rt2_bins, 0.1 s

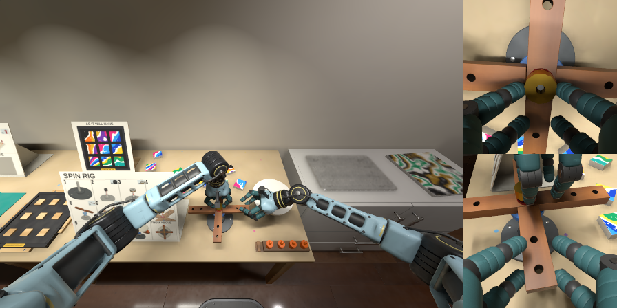R 449 -57 112, 12 81 -57, 99 -14 0, 22, tips 19 -19 131, 19 19 131, -19 20 131, -19 -20 131. L 465 51 124, 0 0 -100, -7 100 0, 26, tips 19 22 131, 19 -21 131, -19 -17 131, -19 19 131. Base. Head 0 43. Camera 136 -1 698, 73 0 -68, 0 -100 0

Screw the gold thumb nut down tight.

0 128 128 128 128 128 128 203 128 128 128 128 128 128 128 128 128 128 128 128 128 126 128 128 128 100 236 128 123 125 128 136 123 128 137 123 128 120 123 128 128 128 128 128
